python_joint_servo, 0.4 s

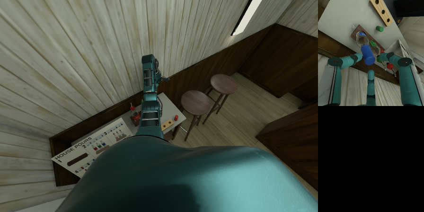R joints 21 47 70 -17 -100 -140, 568 -187 1104, -13 26 -96, -39 87 29, 51, tips 0 -34 153, 29 17 152, -29 17 153. Torso joints 828. Base. Camera 92 -28 1708, 47 -22 -85, -41 -91 0
arm.servo_j([0.363, 0.828, 1.217, -0.292, -1.750, -2.451])
arm.gripper.move(0.051)
arm.move_thumb(0.000, -0.034, 0.153)
arm.move_index(0.029, 0.017, 0.152)
arm.move_middle(-0.029, 0.017, 0.153)
torso.move(0.828)
base.move(0.000, 0.000, 0.000)

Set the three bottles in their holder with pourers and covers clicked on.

arm.servo_j([0.430, 0.656, 1.616, -0.401, -1.749, -2.452])
arm.gripper.move(0.060)
arm.move_thumb(0.000, -0.039, 0.153)
arm.move_index(0.033, 0.019, 0.152)
arm.move_middle(-0.033, 0.019, 0.153)
